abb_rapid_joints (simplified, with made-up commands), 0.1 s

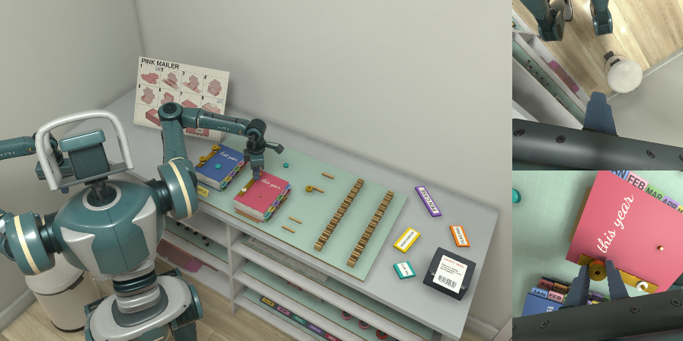R joints 99 11 86 122 -99 -87 160, 159 -542 91, 0 0 -100, -93 38 0, 25. L joints 131 34 -112 123 -60 75 -121, 331 100 155, 0 0 -100, 34 94 0, 0. Torso joints 266. Base. Camera -882 12 1233, 64 -34 -69, -46 -89 1
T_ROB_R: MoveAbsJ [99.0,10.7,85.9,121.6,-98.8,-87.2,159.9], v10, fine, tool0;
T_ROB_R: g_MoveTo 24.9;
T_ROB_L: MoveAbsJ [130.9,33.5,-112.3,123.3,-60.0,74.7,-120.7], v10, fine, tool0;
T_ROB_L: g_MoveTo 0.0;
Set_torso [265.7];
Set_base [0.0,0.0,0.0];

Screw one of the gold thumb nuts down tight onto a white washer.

T_ROB_R: MoveAbsJ [99.0,10.7,85.9,121.6,-98.8,-87.2,160.3], v10, fine, tool0;
T_ROB_R: g_MoveTo 35.9;
